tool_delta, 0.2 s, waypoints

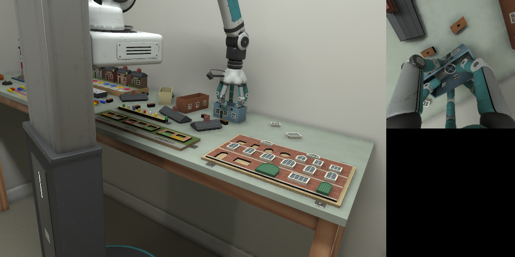R 174 332 1193, 0 100 0, 67 0 75, 59, tips 0 -39 146, 28 -9 144, 21 29 146, -21 30 146, -29 -9 145. Base. Camera 1244, 2 35 94, 100 -6 0

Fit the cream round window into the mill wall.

R497500500500500500485t500507498i500500500m498494499r502495498l500500500 B500500500
